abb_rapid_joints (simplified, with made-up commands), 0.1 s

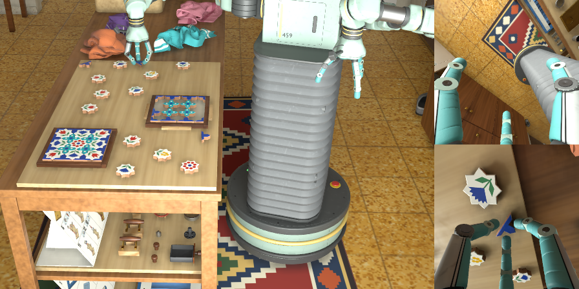R joints 95 131 -97 109 -128 106 -21, 75 -643 38, 0 0 -100, -83 55 0, 31, tips 0 -23 147, 21 11 147, -20 11 147. L joints 108 43 -85 113 -115 125 -61, 425 190 224, 0 0 -100, 0 -100 0, 142, tips 0 82 147, 71 -41 147, -71 -41 147. Torso joints 267. Base. Camera 2071 231 1018, -81 -22 -54, -27 96 1
T_ROB_R: MoveAbsJ [95.2,130.8,-97.4,109.2,-127.9,105.9,-21.4], v10, fine, tool0;
T_ROB_R: g_MoveTo 30.8;
T_ROB_R: Set_thumb [0.0,-23.1,146.5];
T_ROB_R: Set_index [20.7,11.5,146.7];
T_ROB_R: Set_middle [-20.4,11.5,146.7];
T_ROB_L: MoveAbsJ [107.7,42.6,-84.8,113.1,-115.0,124.9,-60.9], v10, fine, tool0;
T_ROB_L: g_MoveTo 142.1;
T_ROB_L: Set_thumb [0.0,82.0,146.6];
T_ROB_L: Set_index [71.1,-41.0,146.5];
T_ROB_L: Set_middle [-71.1,-41.0,146.5];
Set_torso [267.0];
Set_base [0.0,0.0,0.0];

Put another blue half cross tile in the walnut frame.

T_ROB_R: MoveAbsJ [95.8,130.9,-98.7,109.2,-128.1,105.0,-20.9], v60, fine, tool0;
T_ROB_R: g_MoveTo 20.9;
T_ROB_R: Set_thumb [0.0,-18.0,146.5];
T_ROB_R: Set_index [15.5,9.5,146.7];
T_ROB_R: Set_middle [-15.3,9.0,146.7];
Set_base [0.1,0.0,0.0];
